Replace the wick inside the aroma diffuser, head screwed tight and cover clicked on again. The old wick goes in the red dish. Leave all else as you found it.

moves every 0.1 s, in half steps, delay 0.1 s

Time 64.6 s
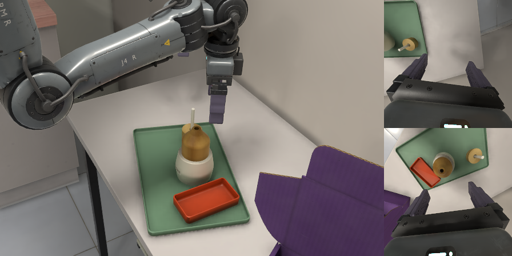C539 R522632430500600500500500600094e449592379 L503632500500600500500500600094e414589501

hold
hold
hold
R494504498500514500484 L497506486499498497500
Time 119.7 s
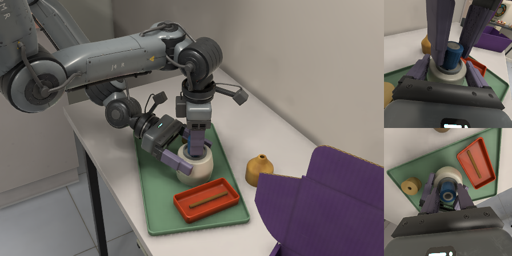C539 R513657427500600500505500400044e444591388 L516664424586522453452500412084e415588483

hold
hold
hold
hold
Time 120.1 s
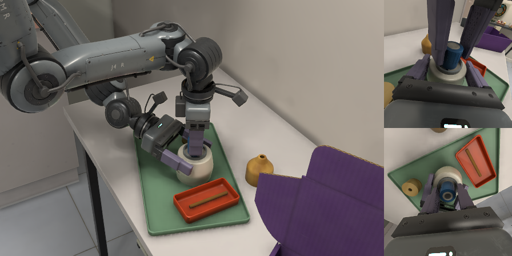C539 R513657427500600500503500400044e444591388 L516664424586522454452500412084e415588483

R500500500500474500500
R500500500500444500500
R500500500500422500500
R499500502500406500500
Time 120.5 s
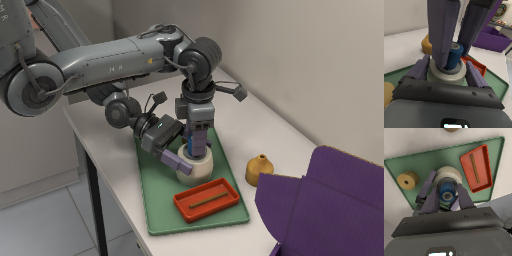C539 R513657427500600500531500405044e444592386 L516664424586522454452500412084e415588483

R498500499500400500500
R500500500502400501500
R500500500502400501500
R500500500500400500500
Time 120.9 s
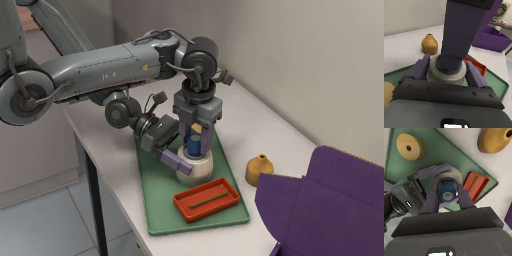C539 R513657427499600500588500453044e441592381 L516664424586522454452500412084e415588483

R500500500500400500500
R500500500502400501500
R500500500502400501500
R500500500500400500500
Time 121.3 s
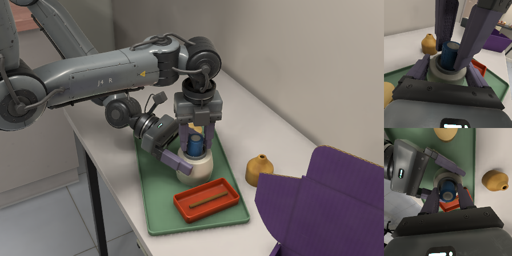C539 R513657427499600500596501529044e439592378 L516664424586522454452500412084e415588483

R500500500501400498500
R500500500500400500500
R500500500500400500500
R500498500502398501500
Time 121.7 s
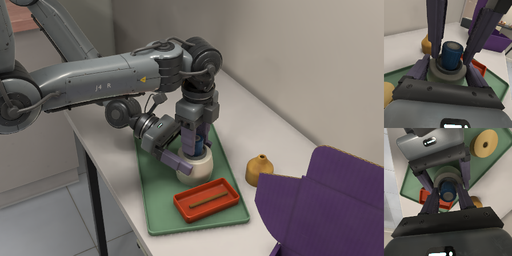C539 R513657427500600499547501588044e438592376 L516664424586522453452500412084e415588483

R499500502502398501500
R500500500500400500500
R500500500500400500500
R500500500500400500500
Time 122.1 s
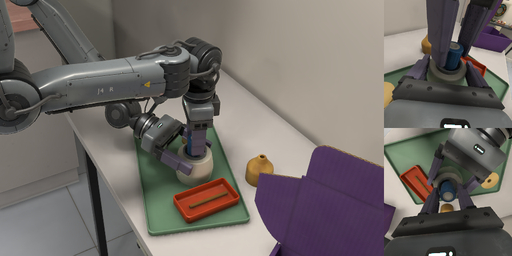C539 R513657427500600500471500596044e438592376 L516664424586522453452500412084e415588483

R500500500500400500500
R500500500500400500500e521500505
R499500502500400500500
R500500500500398500500
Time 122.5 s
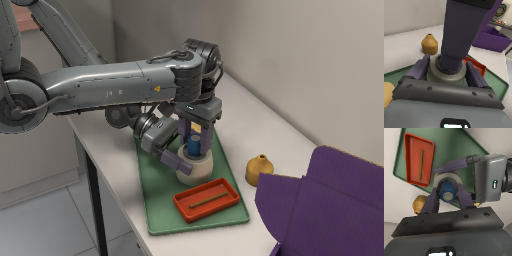C539 R513657427501600500412501547044e441592377 L516664424586522454452500412084e415588483

R500500500499400502500
R502500501500400500500
R499500502500400500500
R498500499499400502500e524496504
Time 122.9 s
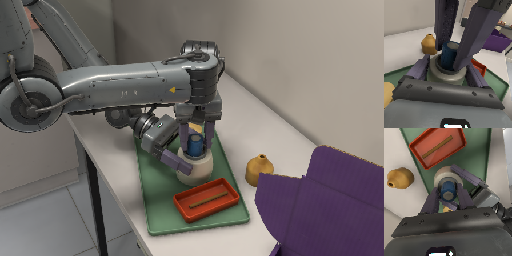C539 R513657427501600500404501472044e447592377 L516664424586522453452500412084e415588483

R500500500499398502500e508498506
R500500500500400500500e498500503
R497500501500400500500e496502502
R500500500500398500500e502500501
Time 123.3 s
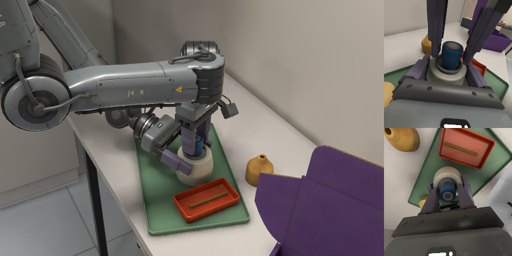C539 R513657427500600500452500412044e450592377 L516664424586522453452500412084e415588483

R500500500500398500500e502498501
R500500500500402500478e499500502
R500500500500420500500e496500502
R500500500500442500500
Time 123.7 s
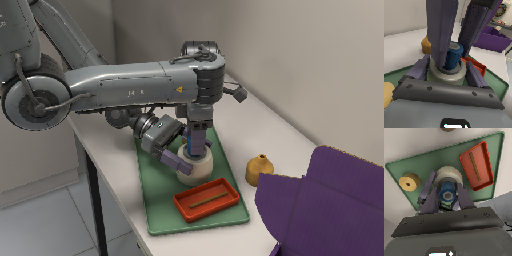C539 R513657427500600500531500405044e450592378 L516664424586522453452500412084e415588483

R500500500500470500500e498500499
hold
hold
R498500499500500500500
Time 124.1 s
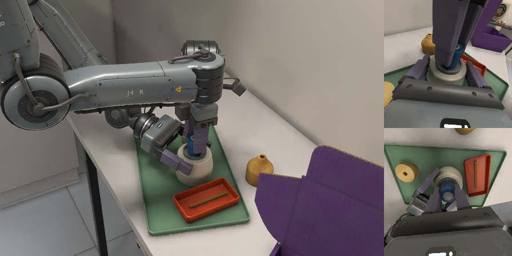C539 R513656427500600500543500410033e449592378 L516664424586522454452500412084e415588483

hold
hold
R498500499500526500500
R498500499500556500500
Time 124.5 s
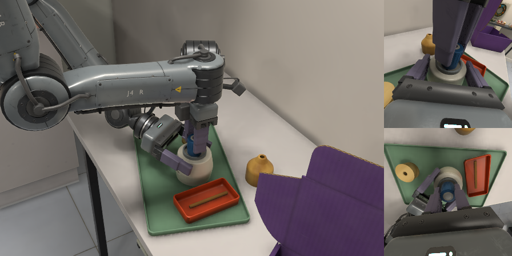C539 R513656427500600500541500409033e449592378 L516664424586522453452500412084e415588483

R500500500500578500500
R500500500500596500500
R500500500500602500500
R500500500500602500500
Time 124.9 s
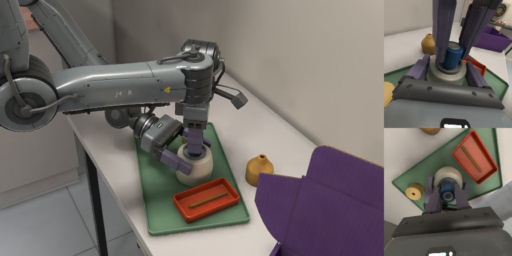C539 R513657427500600500479500402033e445592378 L516664424586522453452500412084e415588483

R500500500500602500500
R500500500500604500500
R499500502500602500500
R499500502500600500500
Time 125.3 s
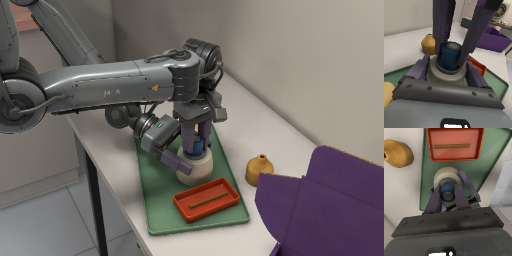C539 R513657427500600500416500446033e441593377 L516664424586522453452500412084e415588483

R500500500500600500500
R500500500500602500500
R500500500500602500500
R502500501500600500500
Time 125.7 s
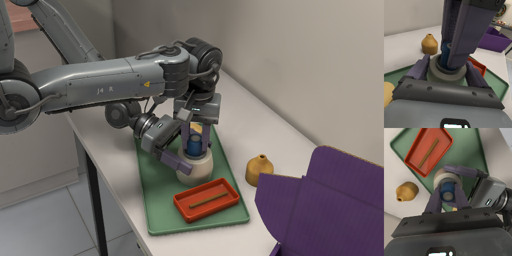C539 R513657427500600500402500522033e438593376 L516664424586522453452500412084e415588483

R502500501500600500500
R502500501501600498500
R502500501500600500500
R502500501500602500500
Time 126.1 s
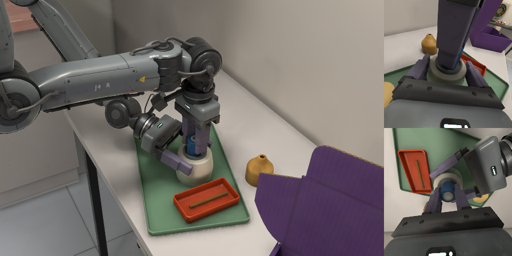C539 R512657427500600500446500584033e438593376 L516664424586522453452500412084e415588483

R502500501498600499500
R501500498500600500500
R501500498500602500500
R501500498498600499500
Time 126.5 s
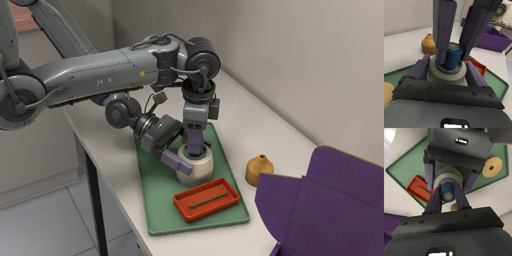C539 R512657427500600500531500595033e439593379 L516664424586522453452500412084e415588483

R501500498498600499500
R501500498500596500500
R501500498500574500500e513498524
R500500500500474500500 L500500500500498500500
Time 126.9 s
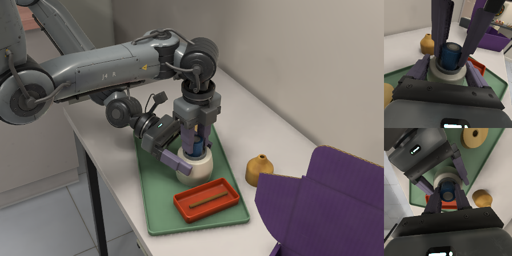C539 R513657426500600500583500556034e442592383 L516664424585522452451500413084e415588484

hold
hold
hold
hold
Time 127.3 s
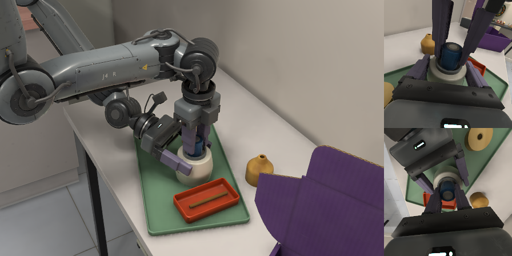C539 R513657426500600500569500573033e441592382 L516664424585522453452500412084e415588483

R499500502500522500500
R498500503500546500500e501500506
R499500502500550500500
R499500502500540500500
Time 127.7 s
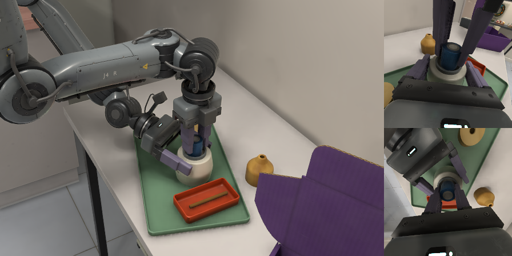C539 R513657426500600500585500553034e442592382 L516664424585522452451500413084e415588483

R501500503500524500500
hold
hold
R500500500500502500515
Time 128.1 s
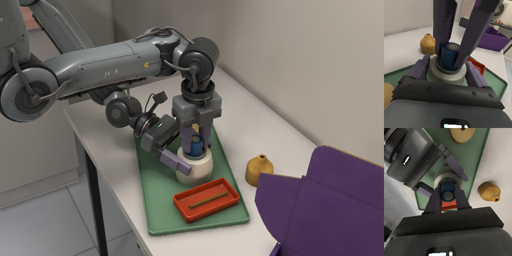C539 R512657427500600500589500545033e442592383 L516664424585522452450500413084e415588484

hold
hold
hold
hold
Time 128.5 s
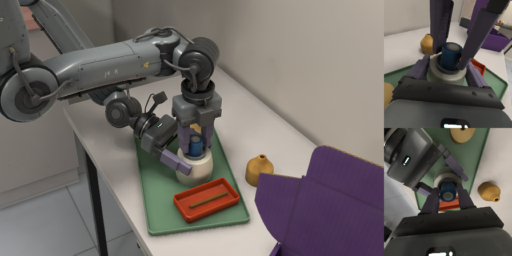C539 R512657427500600500589500545048e442592383 L516664424585522452451500413084e415588483

hold
R503498499
R503488499
R500480500
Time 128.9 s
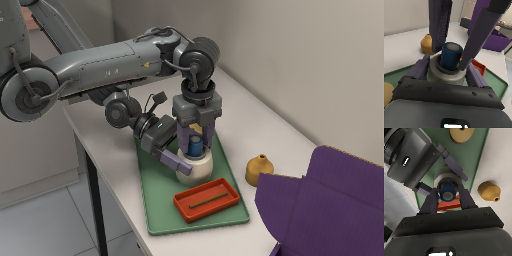C539 R513656427500600500590500545048e442592383 L516664424585522453451500413084e415588483

R498486499e499502480
Re487502486
R498500499e485502490
Re484502491
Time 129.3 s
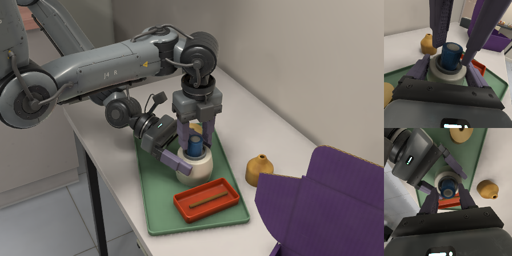C539 R512654427500600500589500545048e443592379 L516664424585522453451500413084e415588483

Re486502493
hold
R500496500502500501530e486502493
R504474501
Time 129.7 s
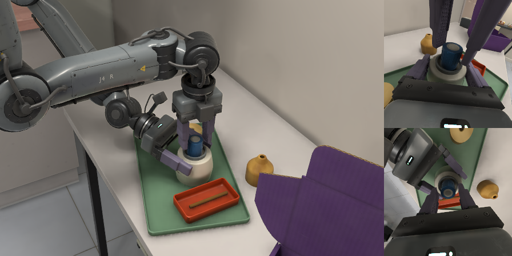C539 R513654427500600500590500545048e440593377 L516664424585522453451500413084e415588483

R509454497500496500500
R533458501501484498500
R555480502500474500500
R572504501500472500500
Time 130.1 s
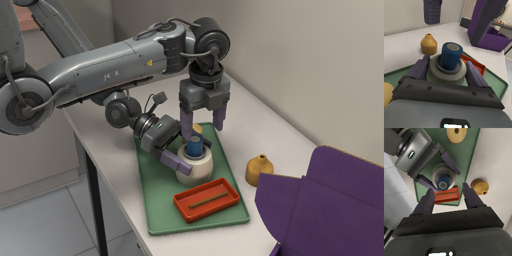C539 R518646426500600500586500552075e442593376 L516664424585522453451500413084e415588483

R588520500500474500500
R590530499500478500500
R588534500500480500500
R580536500501484498500
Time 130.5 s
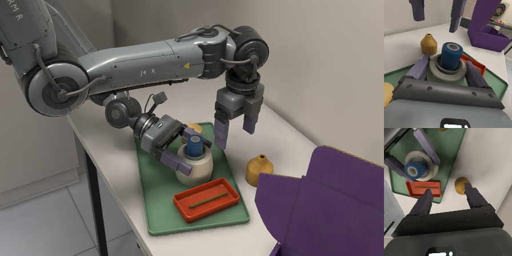C539 R536651427499600500574501567078e454590385 L516664424585522453451500413084e415588483

R570532500501488498500
R552524499498492499500
R532514500
R513506499
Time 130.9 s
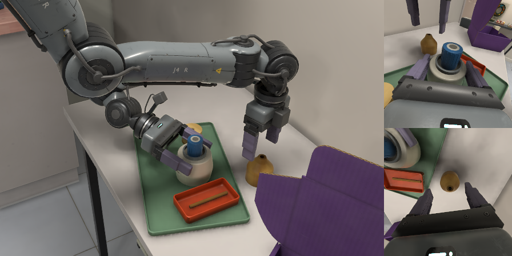C539 R551658427499600500568501573078e469585393 L516664424585522453451500413084e415588483

R503500499501500498500
hold
hold
hold
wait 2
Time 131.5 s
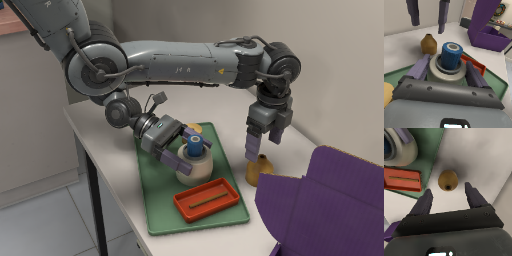C539 R551658427500600500568500573078e469585393 L516664424585522453451500413084e415588483

R500510500
R501524498
R501540498
R500554500
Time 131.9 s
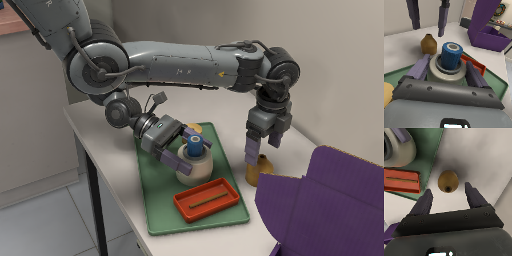C539 R551663426500600500568500573078e470584394 L516664424585522453451500413084e415588483

R500558500e524488504
R500554500e527488499
R501540498500500500500
R500524500
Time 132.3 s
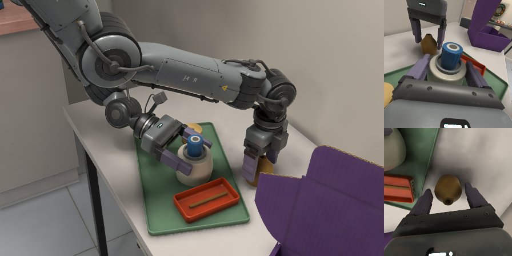C539 R551674426500600500568500573078e474582394 L516664424585522453451500413084e415588483

R502510501
hold
R500500500
R500500500500500500473
hold
